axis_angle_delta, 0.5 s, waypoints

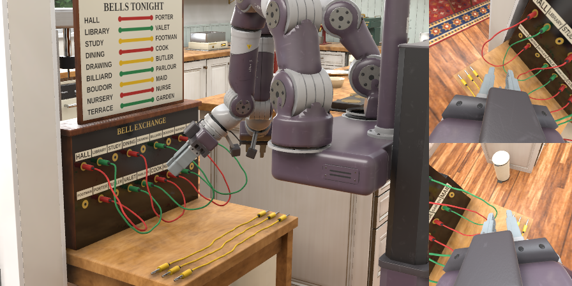R 400 -211 202, 39 -60 -70, -84 -54 -2, 27. L 419 144 229, 55 44 -71, 67 -74 6, 27. Base. Camera -532 1380 646, 55 -81 -22, -83 -56 1

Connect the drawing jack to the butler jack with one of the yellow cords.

right position: -1.5 -1.0 -9.6; rotation: 0.00 0.02 -1.00 21.1
left position: -2.6 6.8 -5.3; rotation: 0.14 0.13 0.98 22.0
base: 0.0 0.0 0.0
